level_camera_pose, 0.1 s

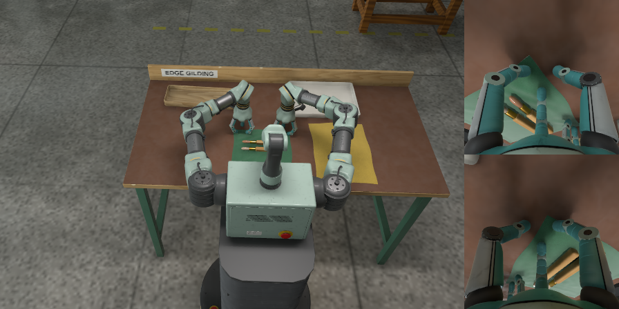R 254 1345 1280, 0 100 0, -7 0 -100, 43, tips 0 -30 147, 25 14 146, -25 15 146. L 57 1345 1290, 0 100 0, 8 0 100, 43, tips 0 30 147, 25 -14 146, -25 -15 146. Base. Camera 1360, 0 77 64, 100 -1 0
R564836570500600500493500400043t500500500i500500500m500500500 L514836572500600500508500600043t500500500i500500500m500500500 B500500500

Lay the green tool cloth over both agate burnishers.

R564837570500600500493500400041t500502500i499500501m501499501 L514837572500600500508500600041t500498500i499500501m501501501
